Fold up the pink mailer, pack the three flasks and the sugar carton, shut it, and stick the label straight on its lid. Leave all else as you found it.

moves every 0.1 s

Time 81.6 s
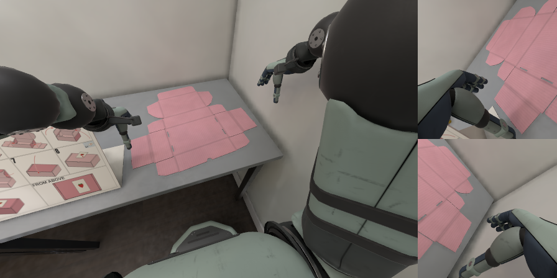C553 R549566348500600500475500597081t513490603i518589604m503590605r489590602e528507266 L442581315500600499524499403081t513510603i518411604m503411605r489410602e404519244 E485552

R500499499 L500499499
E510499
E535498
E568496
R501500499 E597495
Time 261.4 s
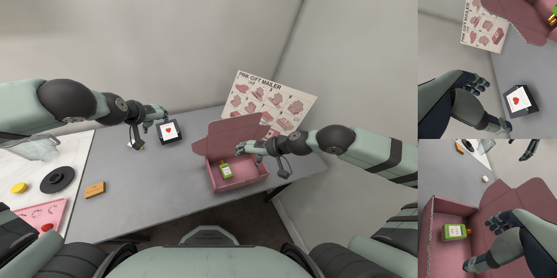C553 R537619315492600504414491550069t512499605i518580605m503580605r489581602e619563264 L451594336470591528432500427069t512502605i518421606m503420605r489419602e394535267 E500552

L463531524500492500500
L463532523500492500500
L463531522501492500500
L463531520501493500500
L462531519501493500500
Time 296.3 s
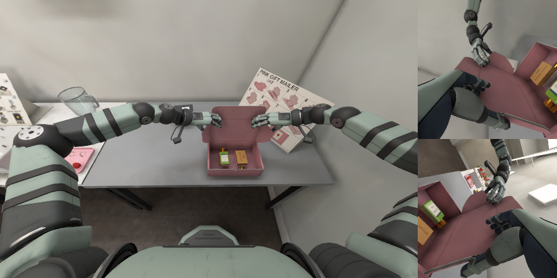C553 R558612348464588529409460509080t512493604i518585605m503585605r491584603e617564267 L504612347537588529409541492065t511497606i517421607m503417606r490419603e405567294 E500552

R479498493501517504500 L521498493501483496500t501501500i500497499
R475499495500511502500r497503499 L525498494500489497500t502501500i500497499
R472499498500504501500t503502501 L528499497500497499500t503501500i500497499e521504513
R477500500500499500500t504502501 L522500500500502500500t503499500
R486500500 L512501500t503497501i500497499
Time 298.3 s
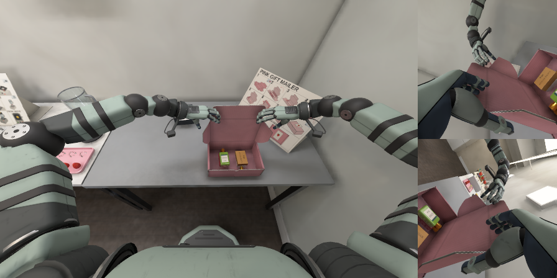C553 R562603348461589523409458506073t513497605i517584606m503582605r490581602e616559268 L500603347540589523409542495072t513503605i517420607m503417605r489417603e404562291 E500552

R518485501481514512500t500510500i500490500m500489500r500494500 L481486501481486488500t500491499i501505498m500510500r500511500e485514491
R518500502478517514500t500504500i500490500m500495500r500494500 L481500503478484486500t500491499i501503498m500505500r500509500
R518506504477517514500t500504500i500497500m500495500r500495500 L481507504477483485500t500497500i500504499m500505500r500504500
R517508504477517514500t500503500i500496500 L481508504477483485500t500497500i500503500m500504500r500503500
R517508503477517515500t500506500i500499500m500498500 L480508502477483485500t500498500i500501500m500501500
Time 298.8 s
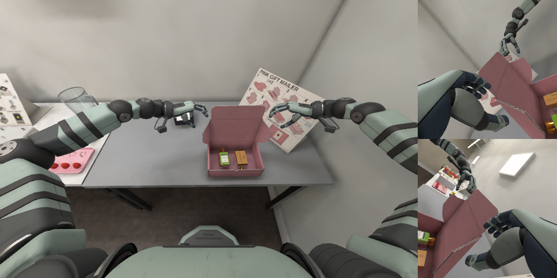C553 R570601349445583505426449544055t513505605i517573606m503572605r490572602e618566266 L491601349555583504426551457055t513493604i518426605m503427605r489428603e395571286 E500552

R517507501478517515500t501519498i500491499m500495499 L481507502478484485500t500489500i500504500m500501500
R518508501478517515500t500501500i500499500m500499500 L481508502478484485500t500499500i500502500m500501500
R518508502477517515500 L481509502477483485500t500495500i500504500m500503500
R518509502477517514500 L481509502477483485500t500504500i500501500m500501500
R517509501477517514500m500501500 L482509502477483485500
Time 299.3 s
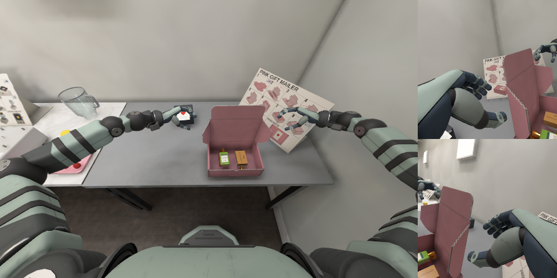C553 R580605350422562493463462585047t513510605i517570606m503570605r490571602e621574262 L481605350578562493462538416045t513488604i518430605m503430605r489429603e388579278 E500552

R516509501477517515500 L482510501477483485500
R513511501478517515500e503515492 L485512501478483485500
R509515502478517514500 L490515501478484485500e497514493
R496522503481514512500 L503522503481487488500e503517501
R478528504488509508500 L520529504488491492500
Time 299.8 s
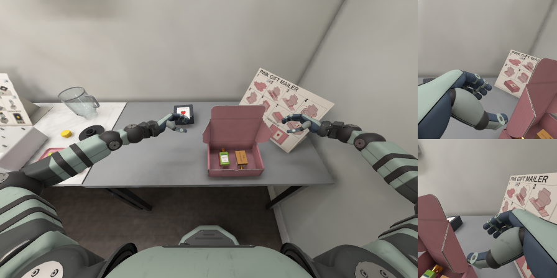C553 R585612352407538499497494600049t513509605i517570606m503570605r490571602e623581257 L476612352593537497495505400049t513491604i518430605m503429605r489429603e386585274 E500552

R475525503494504504500 L524525504494495496500
R487513501 L513513502
R497502499500501500500
hold
R499498498
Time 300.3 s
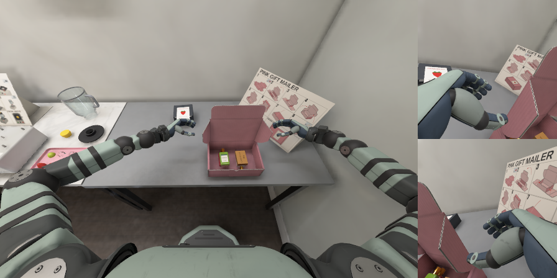C553 R579619353406534501501500600049t513509605i517570606m503570605r490571602e622583258 L483619353594534500500500400049t513491604i518430605m503429605r489429603e389589277 E500552

hold
hold
hold
R499498499
R499498499
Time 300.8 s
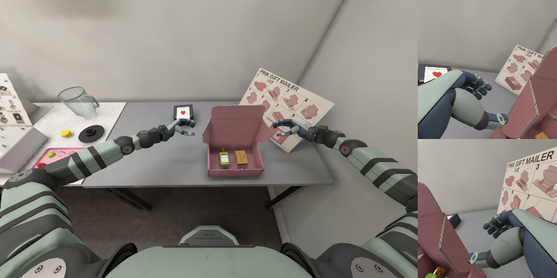C553 R579619353406534501501500600049t513509605i517570606m503570605r490571602e622583258 L483619353594534500500500400049t513491604i518430605m503429605r489429603e389589277 E500552

hold
hold
R477499499r500499500 L521499499m500501500
R456499499t500506500i500497500m500498500r500495500 L542499499t500498500i500502500m500502500r500502500
R453499500t500501500i500499500m500499500r500499500 L547500499t500495500i500505500m500505500r500505500
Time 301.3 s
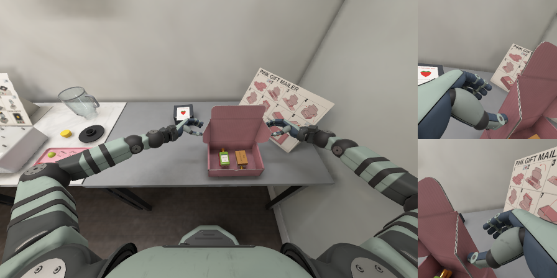C553 R570618354406534501501500600048t513510605i517570606m503570605r490570602e622583259 L492619353594534499499500400048t513491604i518431605m503430605r489430603e393590282 E500552

R462500500t500503500i500496500m500495500r500496500 L538500500t500494500i500506500m500506500r500506500e522508519
R469499499t500505500i500494500m500493500r500494500 L530499500t500491500i500508500m500509500r500508500e520509515
R474499499t500509500i500491500m500490500r500491500 L524499500t500489500i500509500m500510500r500510500
R483499501t501511500i500489500m500489500r500489500 L516499500t501489500i500505500m500507500r500506499
R490499501t501505499i500496499m500499500r500495500 L509500501t501503500i500505500m500505500r500506499
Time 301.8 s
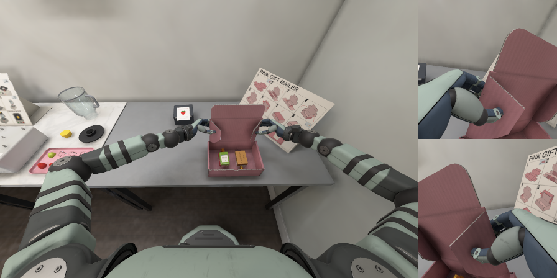C553 R555619354406534501501500600026t512520605i517559606m503558605r490558602e620584262 L507619354594534499499500400024t512479604i518442605m503442605r489442602e402593289 E500552

R493500501t501503499i500499499 L505500501t501499500i500502500m500501500r500505500
R493500501t501507498i500495499m500497499r500499500 L504499501t501496498i500503499
R494499501r500495500 L504499501t501492498i500504499m500501499r500504500
R495499501r500494500 L504499501t501493499m500502499r500503500
R496499500t501504500i500496499 Li500504499
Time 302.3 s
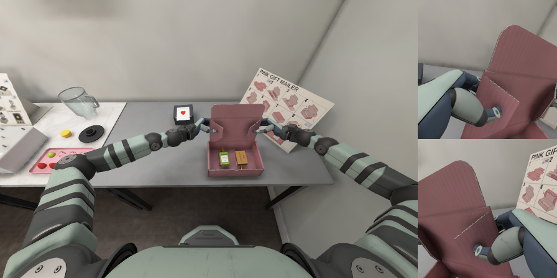C553 R552619355406534501501500600019t512524603i517555605m503556605r490554602e619585264 L509619355594534500500500400020t511477603i518446605m503445604r489447602e405593291 E500552

R497499500t502506499i500496499r500499500 L501499500t502494499
R497499499t502507499i500496499m500498500r500499500 Lt502493499i500504499m500502500r500502500
R497499499t502508498i500495499 L500499500t502492499m500502500
R497499500t501508498i500494499m500497500r500498499 L500499500t502492498i500505499m500503500
Rt501509498i500493499 Lt502491498i500506499m500503500r500502500
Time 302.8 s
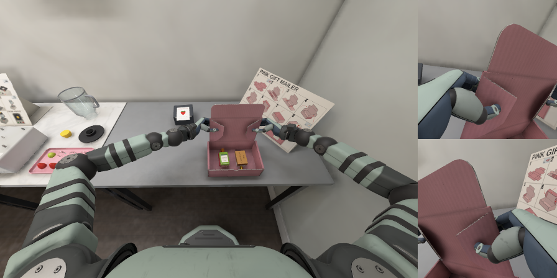C553 R552619356406534501501500600012t512528603i517552604m503553605r490552602e619585264 L510619355594534500500500400013t512473603i518448604m503447604r489449602e405593291 E500552

Rt501509497i500493498m500497499 L500499500t502490497i500506499m500503499r500502500
R498498499t502510497i500493498m500497499 Lt501490497i500506498m500503499r500502500
R498499500t502511497i500492498m500496499 L500499500t501489496i500506498m500503499r500502500
R498499500t501510497 L500499500t501490497i499506499m500503500r500502500
Rt501509497i500493498 L500499500t501490497i499506499
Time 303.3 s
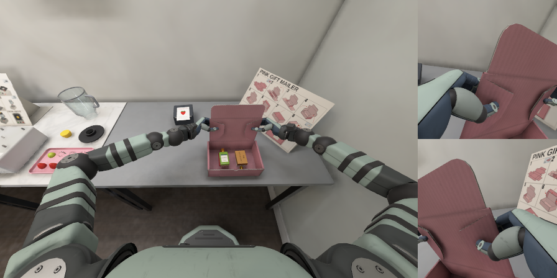C553 R551619356406534501501500600004t513533602i518549604m503550604r490552601e619585265 L510619356594534500500500400004t512469603i517452604m503452604r489452603e406593292 E500552

R498499499t501511496i499492497m500497499r500499500 Lt502489496i499507498m500502499
Rt502513495i499490497m500496499 Lt502487495i500508497m500502499
Rt502514494i499489496 Lt502484494i500510496m500504498r500503500
R498499499t502516493m501495498r500499500 Lm500505499
Rt502517493i500488495m501495498r500499500 Lt503482493i500511496
Rt502513495i500491497m500496499 Lt502486495i500509497m501504499r501504498
R499499498t501505498i500497499m500499499 L499499498t501495498i500503499m500501499r500501499
R500499498t500499500i500501500m499501500r500501500 L498499498t500500499i499499500m500499500r500499500
R501499498r500502500 L497499498t500501500r500498500
R502499498t500501500i500499500m500499500r500501500 L496500498t500498500i500501500m500501500r500501500
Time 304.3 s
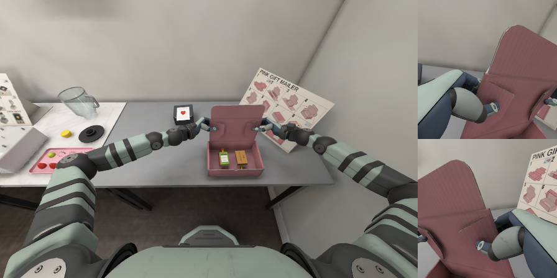C553 R552619356406534501501500600007t512531603i517550605m503550604r490551601e619585265 L510619355594534500499500400007t512471603i517452604m503452604r489452603e405593291 E500552

R505499497i500499500m500499500r500501500 L493500497t500498499i500501499m500500499r500501500
R508499497t500500499i500501499m500501499r500502500 L490500497t500499499i500499499m500499499r500499500
R510500497t500497499i500505499m500506499r500506500 L488500497t500502499i500495499m500494499r500495500
R512499497t500500499i500501499m500502499r500501500 L487499497t500500499i500497500m500496500r500496499
R514499497t501497500i500503500m500504500r500503500 L485499497t500503500i500494501m500493500r501493499
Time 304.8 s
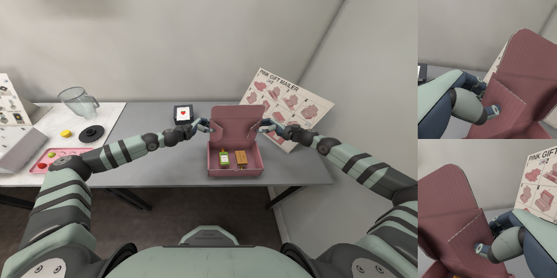C553 R556619355406534501501500600016t512526603i517555604m503555604r490555601e620584263 L505619355594534500500500400015t512475603i517447604m503447604r489448603e402593289 E500552

R518499497t501496500i500503500m501504500r500503501 L481499497t501503500i500495501m500496501r501494499
R524499497t501490501i500508501m501509501r500508501 L475499497t501508501i500492501m500493501r500490500
R532499497t500488501i501511501m500509501r500510501 L467499497t501511501i500491500m500492501r500490500
R540499497t500488501i501510501m500509501r500511500 L458499497t500511501i500490500m500490501r500489500e478495479
R542498497499499499500t500498500i501500500m500500501r500502500 L456496497e478495477
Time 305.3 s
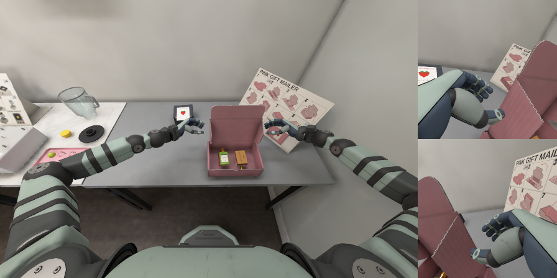C553 R571619354406534501501500600037t513515604i518565606m503565605r490565602e621583259 L490619354594534500500500400036t513485604i517436605m503437605r490435602e393590282 E500552

R529492499496495496500t500498500i500501500m500501500r500502500 L472480498501500503500t500504500r500496500
R511485502493490492500t500496500i500503500m500503500r500503500 L494463500503500507500r500499500
R501482503491487490500t500493501i500507500m500507500r500506500 L505453501504500509500
R500481503491487490500t500494500m500506500 L507453501503500509500
R500480502491487490500 L506452501503499509500
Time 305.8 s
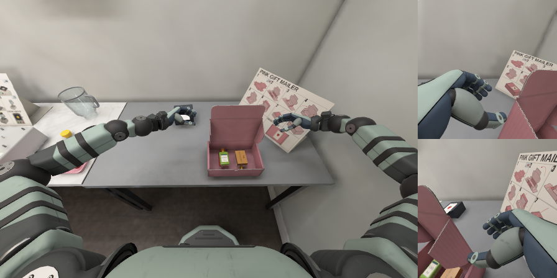C553 R579613355413545481485513598049t513509605i518570606m503570606r490570602e617574269 L485601354590544502500504400043t513488604i517433605m503433605r490432602e389579280 E500552

R499481502491488490500 L506453500503499509500
R499481502491488490500 L511453500503500510500e514472514
R499481502491488490500 L517460501503500510500e520474518
R497480503491488490500 L529478501502499509500e526478522
R493479503491487490500 L539495500501499507500e531485525
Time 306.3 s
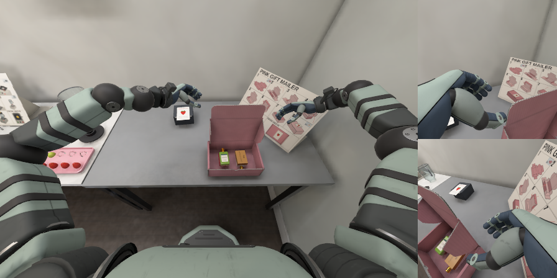C553 R580603356428553455469533589051t513507604i518571605m503571605r490571602e600559287 L493581355581559505500510400043t513488604i517432605m503433605r490432602e398564288 E500552

R486479501491487490500 L541510499500500505500
R477478500492488491500 L538515499500500504500t500498500i500502500m500502500r500502500
R464479498494492494500e470490513 L532517499502500502500t500497500m500501500r500504500
R454482497497497497500e479484505 L526517499504500501500t501487499i500507500m500504500
R450484496499499499500 L522518498505500500500t500498500i500502500m500502500
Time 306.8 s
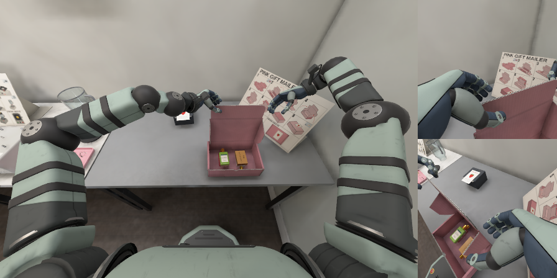C553 R566592356444555438460548578051t513507604i518571605m503571605r490571602e583551295 L512589355577564507499512401038t513485604i517435605m503435605r490435602e412564297 E500552

R452486496 L519515498506499500500t500493499i500504500m500503499
R469491497 L512510499t499505500i500499500m501500500
hold
hold
hold
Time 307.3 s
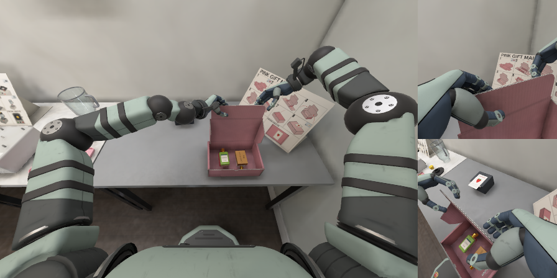C553 R553589355445555438460548578051t513507604i518571605m503571605r490571602e581547295 L518594356576564511500517401036t512485604i517437605m504436605r490436602e416567299 E500552

Lm499500500
hold
hold
R499500497 L499499498
hold
R499499497
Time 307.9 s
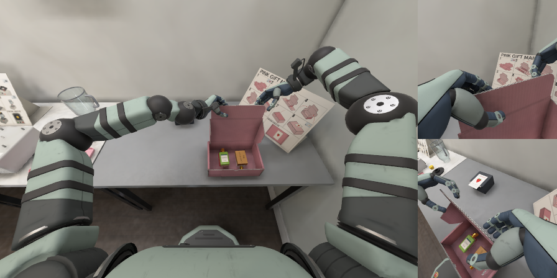C553 R553589355444555438460548578051t513507604i518571605m503571605r490571602e581547295 L518594355577563511500517401037t512486604i517436605m503436605r490436602e415567299 E500552

hold
hold
L500500498503500500500t500497500i500503500m500503500r500504500
L499500498505500500500t500496500i500504500m500505500r500506500
L499500498506500500500i500504500
L499500499506500500500t500496500i500504500m500505500r500506500
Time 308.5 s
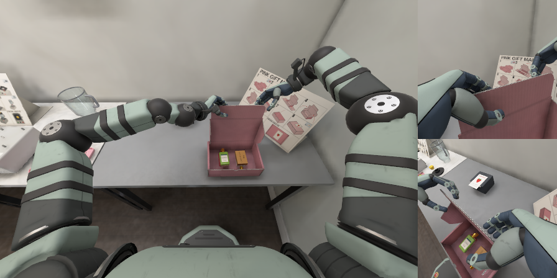C553 R553589355444555438460548578051t513507604i518571605m503571605r490571602e581547295 L518594355576563514500523403030t512483604i517440605m503440605r490441602e414568299 E500552

L499500498506500500500i500504500m500505500r500506500
L498500498507499500500t500497500i500504500m500505500r500506500
L498500498507499500500t500497500i500504500m500505500r500506500
L499501498506500500500t500497500i500504500m500505500r500506500
L500500498506500499500t500497500i500504500m500505500r500506500
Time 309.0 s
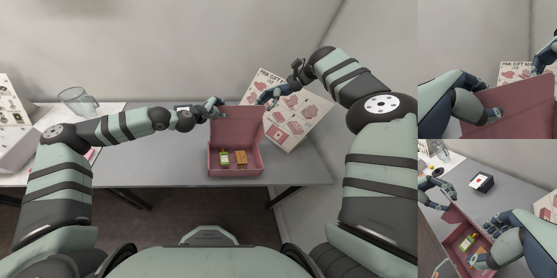C553 R553589355444555438460548578051t513507604i518571605m503571605r490571602e581547295 L517594355576561522500534406020t512479604i517446605m503447605r490449603e413570298 E500552

L499500498507500499500t500497500i500504500m500505500r500506500e497512499
L500501494512500500500t500496500i500504500m500505500r500506500
L500502490517500500500t500496500i500504500m500505500r500505499
L500503489519500500500t500496500i500504500m500505500
L500504489519500500500t500496500i500505500m500505500
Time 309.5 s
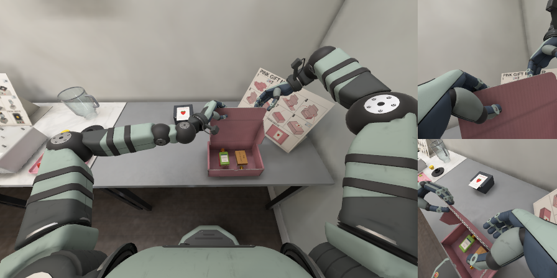C553 R553589355444555438460548578051t513507604i518571605m503571605r490571602e581546295 L517595353576554536500555416008t513474604i517451605m503455605r490457602e411577297 E500552

L500505489519500500500t500496501i500505500r500501500
L500505489520500500500t500496501i500499500
L500506489520500500500t500494498i500505498m501502499r500502500e511529501
L500508490520500500500t502480491i499514494m501506497r500503500e510530499
L501510491520500500500t503469482i499523489m501510494
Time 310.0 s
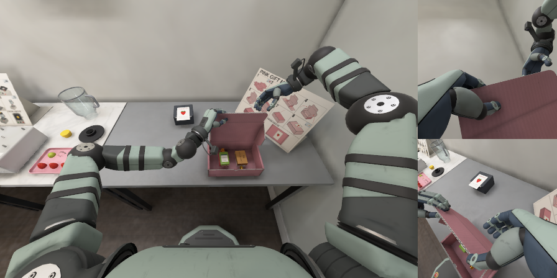C553 R553589355444555438460548578051t513507604i518571605m503571605r490571602e581547295 L517597348576538552500580440000t514469604i517452605m504460605r490459602e414590298 E500552

L500513491520500500500t503467480i499524488m501510494
L500516491520500500500m501510494r500501500
L500519493520500500500i499523488r500501500
L500525496520500500500t501472483m502512493
R497501500 L500530498518500501500t501474484i498524487m502513492
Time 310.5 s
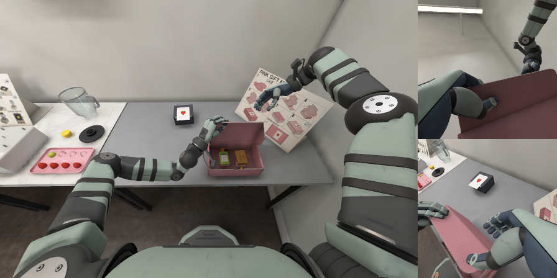C553 R553589356444555438460548578051t513507604i518571605m503571605r490571602e581547296 L517602345577516562501596474000t516463602i518453605m502458606r489460603e420602297 E500552

R486507500 L500528500512500501500t502473482i498523488m502512492r501506497
R474514500500499500500 L500523502507500501500
R469517500 L501519503504500501500e507515494
R468519500 L500518503502500501500e504515493
R469523500 L500515502
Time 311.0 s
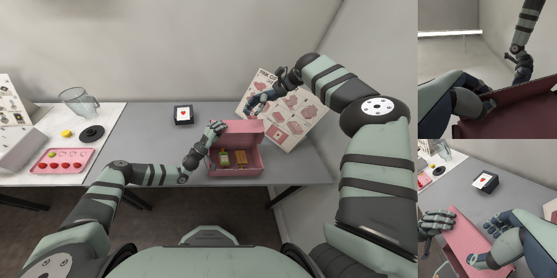C553 R541596356445555437459548578051t513507604i518571605m503571605r490571602e581550297 L517608345576504565502600492000t513465603i518457604m505454606r487451606e426610295 E500552

R470528499
R474529497
R480527496499500500500 L500511501
R490520496
R496514496498500499500
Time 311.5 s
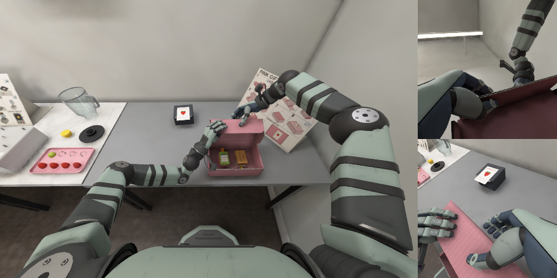C553 R530609354445554436459549577052t513507604i518571605m503571605r490571602e582558299 L517608346575504566502600493000t512466603i518457604m505454606r487451606e426610295 E500552

R499507497
hold
Rt497502501
R499502500t496503501
L500510501496502501500t504475487i498513493m499513494r503511496
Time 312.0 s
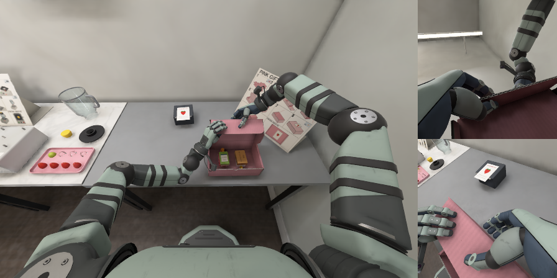C553 R530610354445554436459550576054t515505605i518571605m503571605r490571602e582559300 L517609346575504566502600493000t512467603i518458604m505454606r487450606e426611295 E500552

Rt496504500 L500509501t501491497i499505498m499504498r501504499
Rt495505500 L500507500t501500500i500499500m501500500r499500500e496504496
L500505500t501500500m501500500r499500500e495505495
L500503499t501500499i500499499m501500499r500501499e496504496
L500500498t501500499i500499500m500500499r501502499e497501498
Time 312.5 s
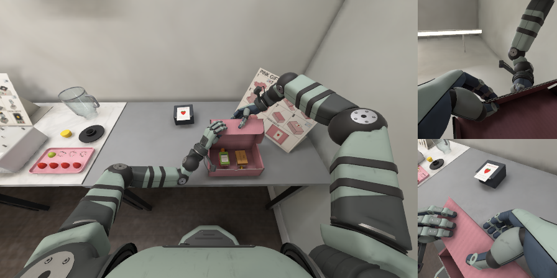C553 R530611354445554436459550576052t513507605i518571605m503571605r490571602e582559299 L517610345576506565501600491003t511469604i518457604m505451607r486446606e425612293 E500552

Rt497504499 L500499495t501502499i500497500m501498499r501499499e497500499
L499499479t501506500i500492501m500493499r502495499e493501496
L497500463498502500500t502504501i500495501m499496499r502500497e485505490
L486501464493504501500t502507501i500493501m498495499r502495498e473500487
Rt496507500 L475502477488506501500t502508501i500491501m499495500r501495498
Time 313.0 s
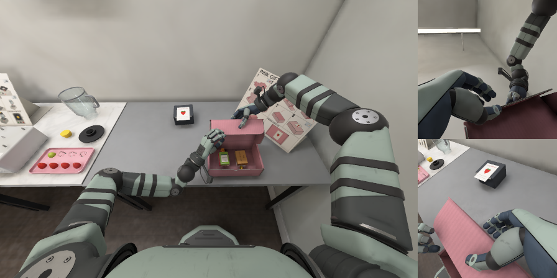C553 R530611353445554436459550576053t513506604i518571605m503571605r490571602e582559299 L513610332578512562499599483017t513476604i518449605m504446605r489443604e417613289 E500552

L468503489486507501500t500509501i500488501m499492500r501493499
Rt496506500 L467504495485508501500t500510500i500487500m499490500r500492499
L467504497485508501500t499510500i499488500m499489500r500491499
Rt496507500 L467504497485508501500t500508500i499491500m500491500r500492499
L467504497485507501500
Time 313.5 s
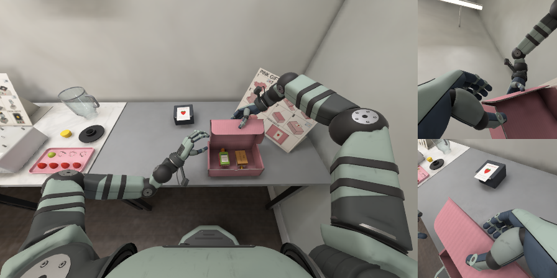C553 R530611353445554436459550576052t513506604i518571605m503571605r490571602e583559299 L496613329585528545493590457046t512490605i517431605m503432606r489431602e398600282 E500552

L467504497485507501500i500498500
Rt496507500 L468504497486507502500
L470505499486508502500
R501502496503500500500t497507499 L480507506485508503500t500504500i500496500m500496500r500496500
R501503493505500500500 L490508513485508505500t500506500i500493500m500493500r500494500
